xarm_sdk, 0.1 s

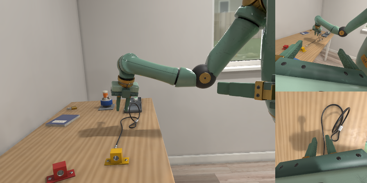R 520 -459 941, 16 -31 -94, -99 -9 -14, 26. L 314 75 1106, 27 -96 -8, -96 -26 -12, 110. Camera 560 398 1183, -13 -97 -20, -99 14 -6
right.set_servo_cartesian([519.5, -458.5, 940.8, -171.4, -18.8, -87.4])
right.set_gripper_position(202)
left.set_servo_cartesian([313.5, 74.6, 1106.1, -124.2, -81.6, -130.3])
left.set_gripper_position(850)

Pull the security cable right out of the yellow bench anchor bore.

right.set_servo_cartesian([517.5, -449.1, 985.3, -168.3, -15.4, -86.8])
right.set_gripper_position(358)
left.set_servo_cartesian([313.3, 74.6, 1106.2, -124.1, -81.6, -130.3])
